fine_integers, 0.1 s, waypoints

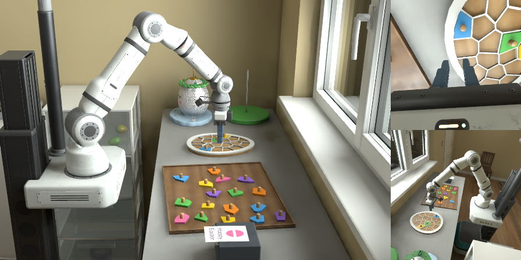R 538 247 77, 0 0 -100, 11 99 0, 25. Camera 407 -1610 809, 2 94 -35, 100 -2 0
53807,24731,7673,1804,31354,14,2452

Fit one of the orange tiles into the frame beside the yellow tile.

52635,18093,7622,4665,31058,12,2452
